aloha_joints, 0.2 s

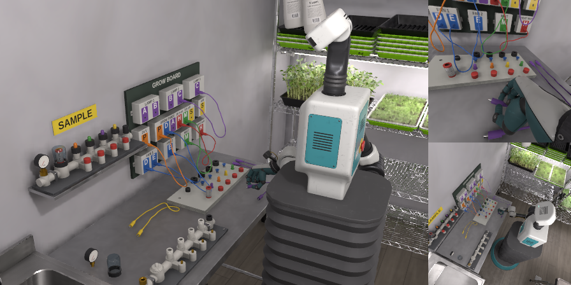R joints -29 24 119 9 -42 59, 344 -291 27, 27 42 -86, 84 -54 0, 1, tips 18 34 106, 19 57 108, 6 44 65, -10 40 58, -21 40 53. Torso joints 457. Base. Camera -263 1279 975, 41 -82 -40, -90 -44 0
[-0.514, 0.411, 2.072, 0.164, -0.732, 1.031, 0.01, 0.018, 0.034, 0.106, 0.019, 0.057, 0.108, 0.006, 0.044, 0.065, -0.010, 0.040, 0.058, -0.021, 0.040, 0.053, 0.457, 0.000, 0.000, 0.000]

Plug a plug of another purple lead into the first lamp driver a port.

[-0.534, 0.469, 2.152, 0.162, -0.786, 1.097, 0.00, 0.018, 0.040, 0.103, 0.020, 0.051, 0.105, 0.006, 0.044, 0.063, -0.010, 0.041, 0.057, -0.021, 0.040, 0.052, 0.457, 0.000, 0.000, 0.000]
